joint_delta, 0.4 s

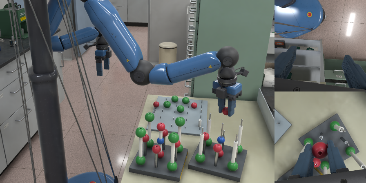R joints 34 27 86 8 -108 123, 530 -485 195, 15 7 -99, 43 -90 0, 30. L joints 0 -39 144 0 -105 -33, 196 216 148, 0 0 -100, 54 84 0, 94. Torso joints 785. Base. Camera -114 -1432 761, 27 87 -41, 96 -29 0

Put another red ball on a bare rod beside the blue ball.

R498487457498556493494 B500500500
